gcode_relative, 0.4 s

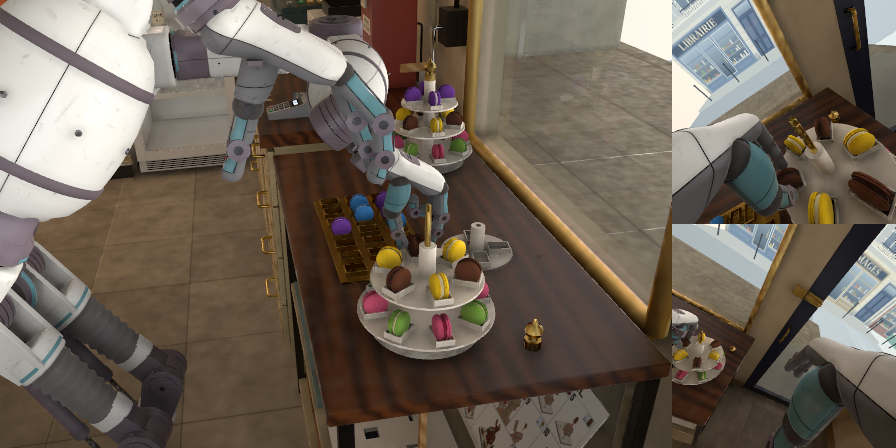R 503 -547 1302, -1 0 -100, 100 1 -1, 119, tips 21 -14 152, 30 130 154, 6 130 155. L 672 -176 1001, 1 0 -100, -98 -20 -1, 16, tips 22 -32 154, 23 -82 155, 9 -55 82. Base. Camera 532 -1166 1563, 0 88 -47, 100 -2 -4

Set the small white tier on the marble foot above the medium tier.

T2 G91 G1 X0.0 Y0.0 Z0.0 A0.0 B0.0 C0.0 S28.4
T2 M100 (thumb) -1.1 4.5 -0.2
T2 M100 (index) -0.6 -5.9 0.2
T2 M100 (middle) 0.0 1.0 6.2
